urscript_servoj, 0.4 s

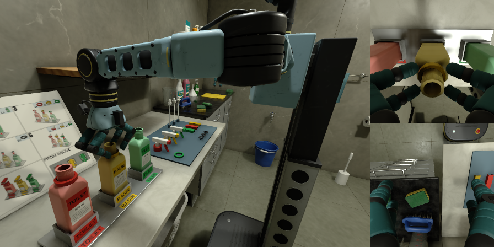R joints 154 90 -138 127 -80 103 129, 348 -347 255, 0 0 -100, 0 100 0, 112, tips 19 -66 131, 19 66 131, -19 66 131, -19 -66 131. L joints 66 90 -71 93 -91 85 -85, 404 522 143, 0 1 -100, 3 -100 -1, 33, tips 19 25 109, 19 -24 109, -19 -25 109, -19 25 109. Torso joints 768. Base. Camera 70 795 376, 39 -86 -34, -90 -43 4
servoj([2.6803, 1.5677, -2.4011, 2.2243, -1.3948, 1.7897, 2.2453]) # right
rq_move(0) # right
set_thumb([0.019, -0.066, 0.131]) # right
set_index([0.019, 0.066, 0.131]) # right
set_middle([-0.019, 0.066, 0.131]) # right
set_ring([-0.019, -0.066, 0.131]) # right
servoj([1.1472, 1.5656, -1.2404, 1.6232, -1.5835, 1.4803, -1.4842]) # left
rq_move(180) # left
set_thumb([0.019, 0.025, 0.109]) # left
set_index([0.019, -0.024, 0.109]) # left
set_middle([-0.019, -0.025, 0.109]) # left
set_ring([-0.019, 0.025, 0.109]) # left
set_torso([0.768])
set_base([0.000, 0.000, 0.0000])

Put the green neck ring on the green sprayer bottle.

servoj([1.2126, 1.5920, -1.1488, 1.7776, -1.5557, 1.6346, -1.3545]) # left
set_index([0.019, -0.025, 0.109]) # left
set_middle([-0.019, -0.025, 0.110]) # left
set_ring([-0.019, 0.024, 0.110]) # left
